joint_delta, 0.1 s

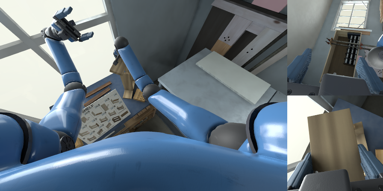R joints -31 51 65 -6 -87 47, 706 136 1215, 48 17 -86, -22 -93 -30, 90. L joints 24 53 69 127 -108 -145, 582 254 1517, -21 -92 33, 9 -35 -93, 94. Torso joints 835. Base. Head -2 62. Camera 96 -3 1742, 47 -2 -88, -4 -100 0

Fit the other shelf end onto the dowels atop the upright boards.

R479489479422510482490 L500499502501500501500 B500500500
